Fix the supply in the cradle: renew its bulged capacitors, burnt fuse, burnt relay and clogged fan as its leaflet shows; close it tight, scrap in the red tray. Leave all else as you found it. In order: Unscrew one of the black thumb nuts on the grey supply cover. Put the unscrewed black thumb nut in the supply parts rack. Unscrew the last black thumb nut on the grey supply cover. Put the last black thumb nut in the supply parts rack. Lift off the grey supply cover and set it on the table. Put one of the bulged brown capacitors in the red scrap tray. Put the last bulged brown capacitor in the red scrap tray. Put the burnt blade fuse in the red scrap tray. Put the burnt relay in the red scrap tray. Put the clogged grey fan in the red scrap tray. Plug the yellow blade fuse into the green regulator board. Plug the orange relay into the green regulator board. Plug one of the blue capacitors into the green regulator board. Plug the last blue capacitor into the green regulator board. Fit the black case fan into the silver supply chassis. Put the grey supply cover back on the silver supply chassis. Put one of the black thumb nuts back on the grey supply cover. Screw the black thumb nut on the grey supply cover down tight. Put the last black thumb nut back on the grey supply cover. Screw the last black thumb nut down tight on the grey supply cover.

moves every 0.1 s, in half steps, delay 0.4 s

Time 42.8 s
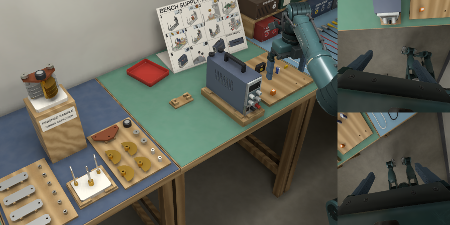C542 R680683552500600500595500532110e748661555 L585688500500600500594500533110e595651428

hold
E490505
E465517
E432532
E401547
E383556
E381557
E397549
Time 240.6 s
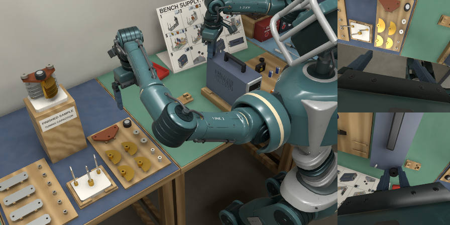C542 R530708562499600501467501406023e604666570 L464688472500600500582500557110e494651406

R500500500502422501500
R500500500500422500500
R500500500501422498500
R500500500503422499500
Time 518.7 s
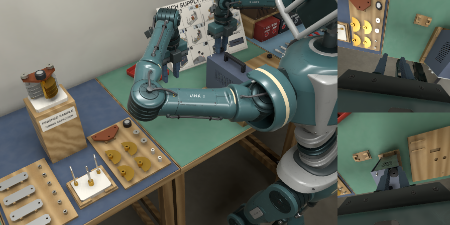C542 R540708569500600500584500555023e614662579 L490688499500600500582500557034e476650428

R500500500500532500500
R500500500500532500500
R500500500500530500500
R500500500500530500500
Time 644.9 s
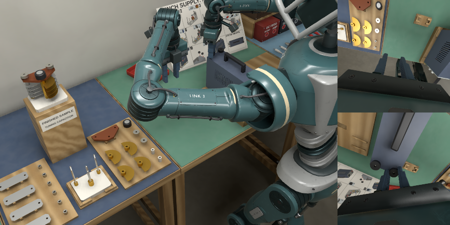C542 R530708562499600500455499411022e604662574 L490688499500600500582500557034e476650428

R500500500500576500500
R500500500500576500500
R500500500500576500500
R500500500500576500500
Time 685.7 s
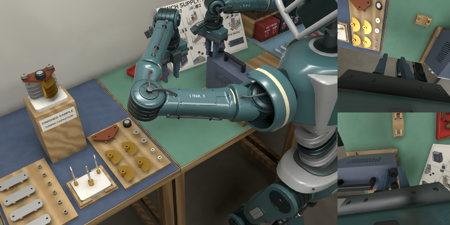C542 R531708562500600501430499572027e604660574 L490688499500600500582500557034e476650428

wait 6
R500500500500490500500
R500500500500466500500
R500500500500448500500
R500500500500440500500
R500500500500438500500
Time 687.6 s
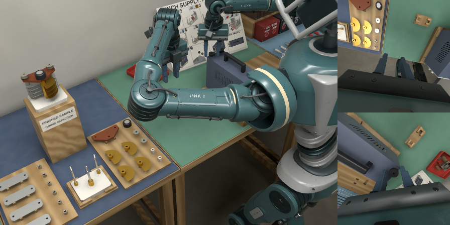C542 R530708562498600501400498493035e605661574 L490688499500600500582500557034e476650428

R500500500500440500500
R500500500500440500500
R502500501500440500500
R500500500502440501500
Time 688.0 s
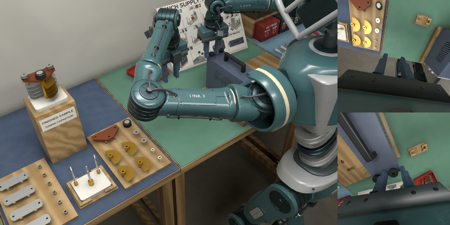C542 R530708562498600500414498449035e605661574 L490688499500600500582500557034e476650428

R500500500502438501500
R501500498500438500500
R503500499500440500500
R500500500500440500500
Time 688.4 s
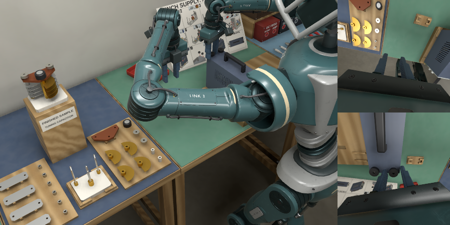C542 R530708562498600499446498416035e605662575 L490688499500600500582500557034e476650428

R500500500500440500500
R500500500500440500500
R500500500500438500500
R500500500500438500500
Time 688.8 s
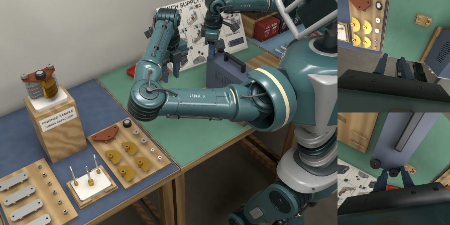C542 R530708562498600499489499401035e605662575 L490688499500600500582500557034e476650428

R500500500500440500500
R500500500500440500500
R500500500500450500500
R498500499500472500500
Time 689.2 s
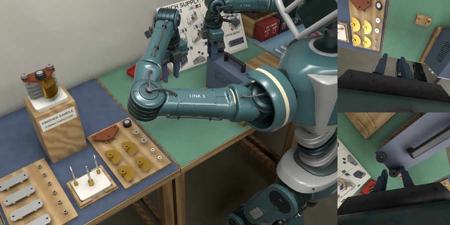C542 R530708562499600498536499407035e605662574 L490688499500600500582500557034e476650428

hold
hold
hold
hold
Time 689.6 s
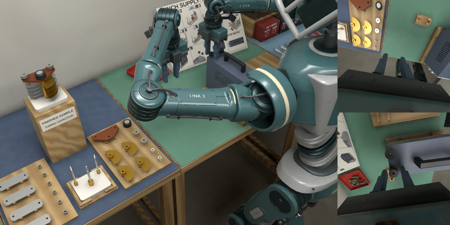C542 R530708562500600498569499428035e604662574 L490688499500600500582500557034e476650428

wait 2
R502500501500500500496
hold
R500500500500500500496
hold
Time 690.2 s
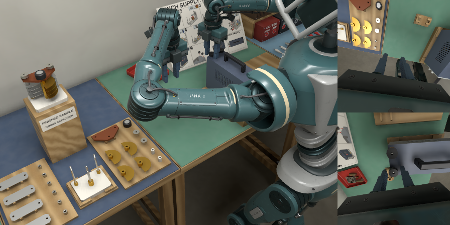C542 R530708562500600498570499428035e604662574 L490688499500600500582500557034e476650428

R500500500500500500496
R500500500
R500500500500500500496
hold
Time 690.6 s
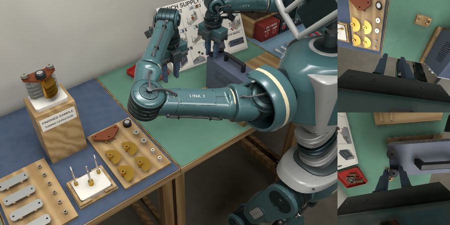C542 R530708562500600498570499428027e604662574 L490688499500600500582500557034e476650428

R500500500500500500496
hold
R500500500500500500505
hold
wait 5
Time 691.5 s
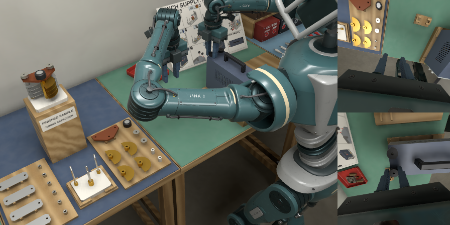C542 R530708562500600498570499428022e604662574 L490688499500600500582500557034e476650428

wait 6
R500500500500512500500
R500500500500544500500
R500500500500568500500
R500500500500576500500
R500500500500578500500
R500500500500580500500
R500500500500580500500
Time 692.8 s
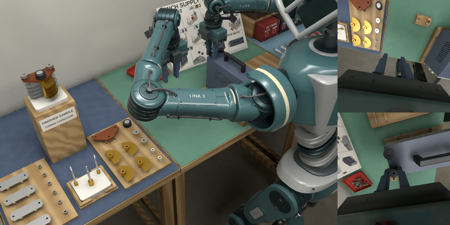C542 R530708562499600498552499415022e604662574 L490688499500600500582500557034e476650428

R500500500500578500500
R500500500500578500500
R500500500498578499500
R500500500498578499500
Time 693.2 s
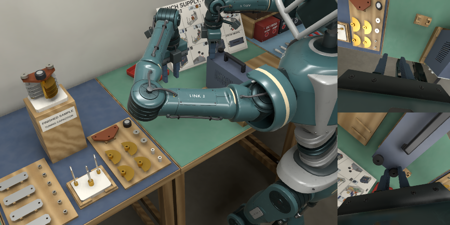C542 R530708562498600499488499401022e605662575 L490688499500600500582500557034e476650428

R500500500500578500500
R500500500500578500500
R500500500500578500500
R500500500500578500500
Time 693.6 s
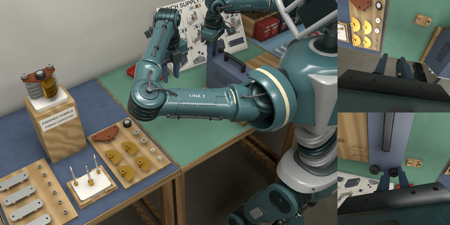C542 R530708562498600500434499425022e605662575 L490688499500600500582500557034e476650428

R500500500500578500500
R500500500499578502500
R500500500499580502500
R500500500498580499500
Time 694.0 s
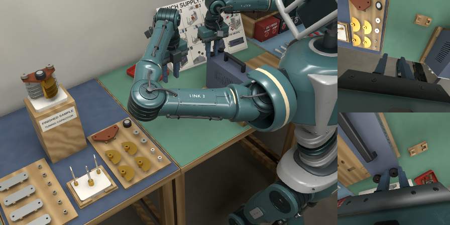C542 R530708562498600501403499474022e605661574 L490688499500600500582500557034e476650428

R500500500498578499500
R500500500500578500500
R500500500500566500500
R500500500500536500500
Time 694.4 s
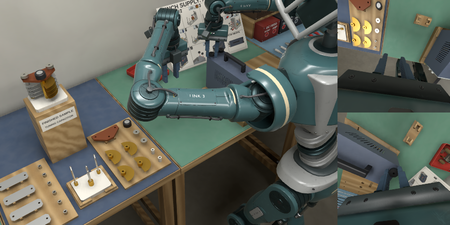C542 R530708562499600501406499534022e604660574 L490688499500600500582500557034e476650428

hold
hold
R500500500500500500514
R500500500500500500513
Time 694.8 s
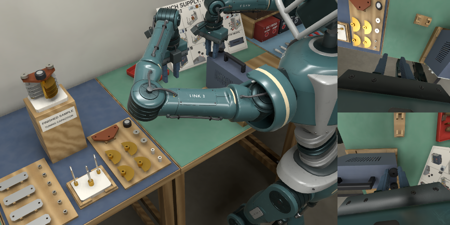C542 R531709562500600502430499572022e604660574 L490688499500600500582500557034e476650428

hold
hold
hold
hold
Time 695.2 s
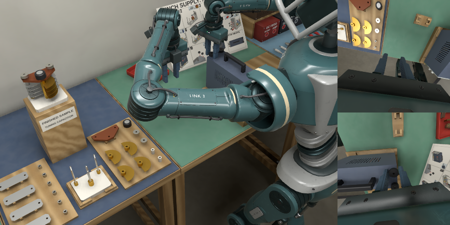C542 R530708562500600502431499572036e604660574 L490688499500600500582500557034e476650428

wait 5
R500500500500500500496
hold
R500500500500500500496
hold
R500500500500500500496
hold
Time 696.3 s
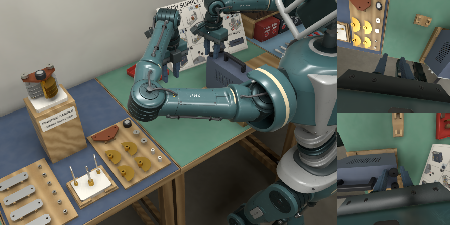C542 R531709562500600502430499572031e604660574 L490688499500600500582500557034e476650428

R500500500500500500496
hold
R500500500500500500496
hold
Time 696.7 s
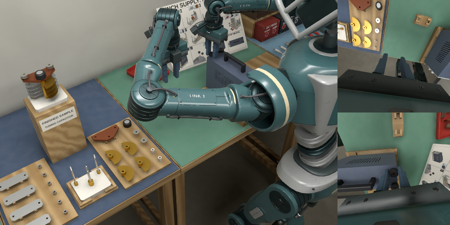C542 R531709562500600502430499572023e604660574 L490688499500600500582500557034e476650428

R500500500500500500505
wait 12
R500500500500500500514
R500500500500500500513
hold
hold
hold
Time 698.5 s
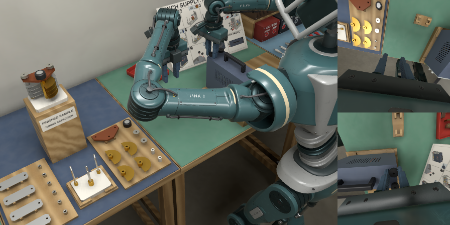C542 R531709562500600502431499572024e604660574 L490688499500600500582500557034e476650428

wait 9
R500500500500490500500
R500500500500466500500
R500500500500448500500
R500500500501440498500
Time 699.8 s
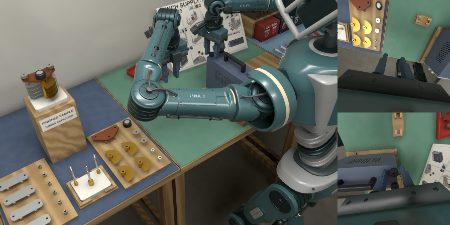C542 R531709562500600502431499572035e604660574 L490688499500600500582500557034e476650428

R500500500501438498500
R500500500500440500500
R500500500500440500500
R500500500501440498500
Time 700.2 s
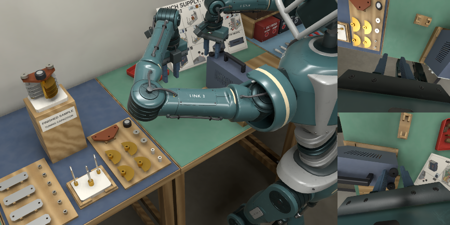C542 R531709562500600502410499544035e604660574 L490688499500600500582500557034e476650428

R500500500501440498500
R500500500500440500500
R500500500500438500500
R500500500500438500500
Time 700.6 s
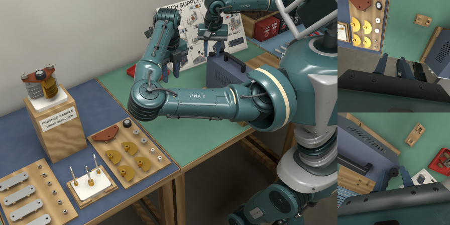C542 R530709562499600502400499505035e604661574 L490688499500600500582500557034e476650428

R498500499501440498500
R498500499501440498500
R500500500500440500500
R500500500500440500500
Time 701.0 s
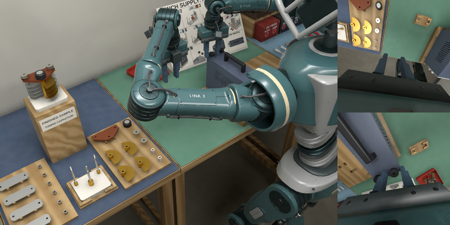C542 R530709562499600502411500454035e604661574 L490688499500600500582500557034e476650428

R500500500500440500500
R500500500499438497500
R500500500501438498500
R500500500500440500500
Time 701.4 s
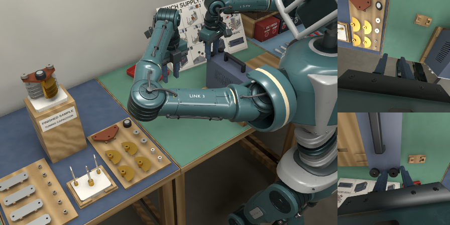C542 R530709562499600502441501419035e604661574 L490688499500600500582500557034e476650428

R500500500500440500500
R500500500500440500500
R500500500501440498500
R502500501501440498500
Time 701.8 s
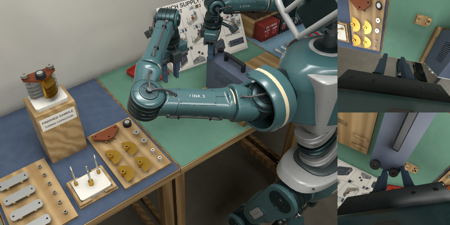C542 R530708562499600502478502402035e604661574 L490688499500600500582500557034e476650428

R500500500500440500500
R500500500500440500500
R500500500501438498500
R500500500499448497500
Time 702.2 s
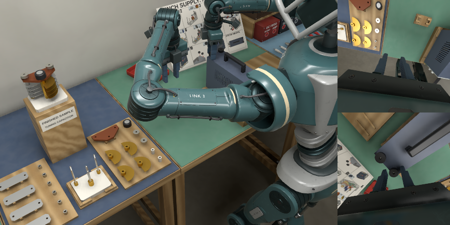C542 R530708562499600502529502404035e604661574 L490688499500600500582500557034e476650428

R500500500498472499500
hold
hold
hold
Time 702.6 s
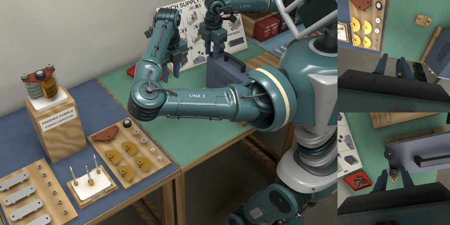C542 R530708562499600501567501426035e604662574 L490688499500600500582500557034e476650428

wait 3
R500500500502500501496
hold
R500500500500500500496
R500500500500500500496
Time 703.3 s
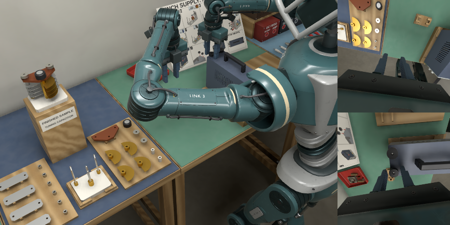C542 R530708562499600501570501428035e604662574 L490688499500600500582500557034e476650428

R500500500500500500496
R500500500500500500496
R500500500500500500496
R500500500500500500496
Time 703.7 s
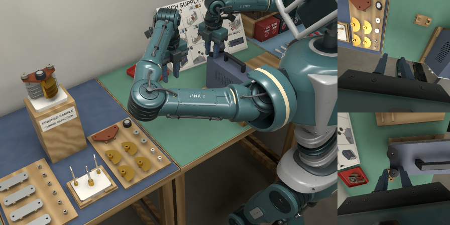C542 R530708562499600501570502428027e604662574 L490688499500600500582500557034e476650428

hold
R500500500500500500496
hold
R500500500500500500505
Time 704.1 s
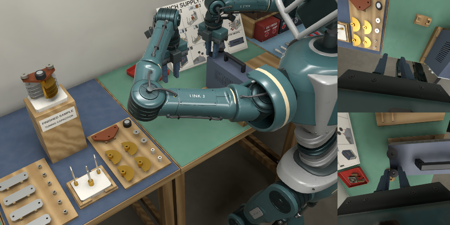C542 R530708562499600501570502428022e604662574 L490688499500600500582500557034e476650428

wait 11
R500500500500506500500
R500500500500518500500
R500500500500526500500
R500500500500530500500
R500500500500530500500
R500500500500530500500
R500500500500530500500
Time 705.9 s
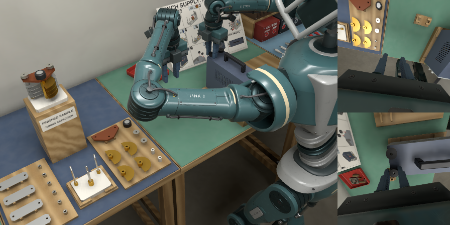C542 R530708562499600501563502422022e604662574 L490688499500600500582500557034e476650428

R500500500499530502500
R500500500499530502500
R500500500500530500500
R500500500500530500500
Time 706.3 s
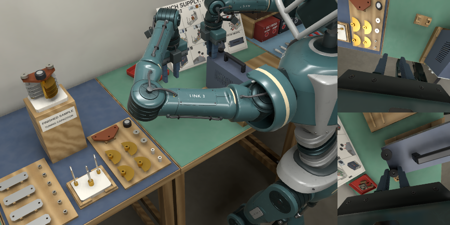C542 R530708562499600501544502410022e604661574 L490688499500600500582500557034e476650428

R500500500500530500500
R500500500500530500500
R500500500500530500500
R500500500500530500500
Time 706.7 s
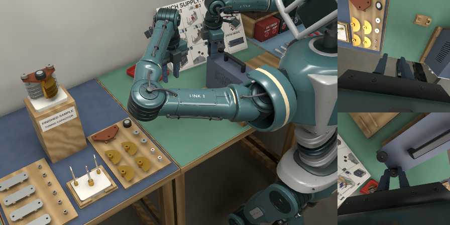C542 R530708562499600501522501402022e604661574 L490688499500600500582500557034e476650428

R500500500499530502500
R500500500499530502500
R500500500500530500500
R500500500500526500500
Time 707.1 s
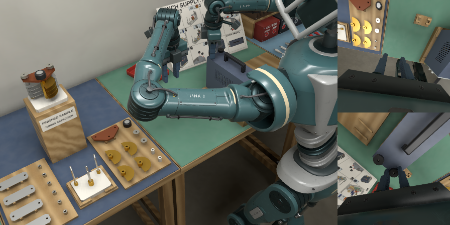C542 R530708562499600501499501400022e604661574 L490688499500600500582500557034e476650428

hold
hold
R500500500500502500500
R500500500500526500500
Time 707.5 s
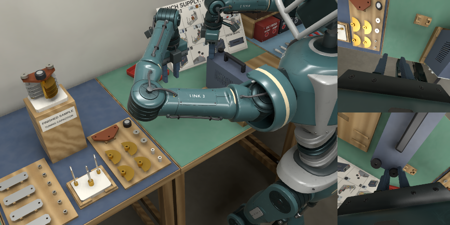C542 R530708562499600501476501403022e604661574 L490688499500600500582500557034e476650428

R500500500500554500500
R500500500499570502500
R500500500501572503500
R500500500501572503500
